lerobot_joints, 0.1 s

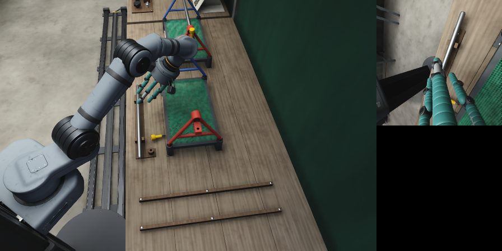R joints 21 -10 52 67 -14 111 -152, 554 -11 112, -38 46 -80, 92 24 -30, 50. Torso joints 704. Base. Camera 7 -566 944, 51 31 -81, 53 -85 1
{"j1.pos": 21.1, "j2.pos": -9.9, "j3.pos": 52.1, "j4.pos": 66.8, "j5.pos": -13.8, "j6.pos": 111.1, "j7.pos": -152.3, "grip.pos": 39, "t1.pos": 704.2, "forward.pos": 0.0, "left.pos": 0.0, "turn_left.pos": 0.0}

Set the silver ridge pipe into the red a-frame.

{"j1.pos": 20.9, "j2.pos": -10.1, "j3.pos": 52.0, "j4.pos": 69.7, "j5.pos": -11.9, "j6.pos": 107.4, "j7.pos": -151.2, "grip.pos": 36, "t1.pos": 704.1, "forward.pos": 0.0, "left.pos": 0.0, "turn_left.pos": 0.0}
